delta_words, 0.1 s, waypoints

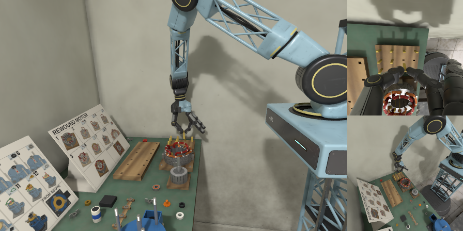R 41 424 1074, 8 100 -1, 98 -8 -18, 2, tips 0 -13 175, 30 109 169, 0 12 177, -30 108 170. Base. Camera 1292, -1 30 95, 100 4 0

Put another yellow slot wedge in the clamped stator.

R up 40 near 20 ccw 1 close 2t500512495i500499501m500480491r500501499 B500500500
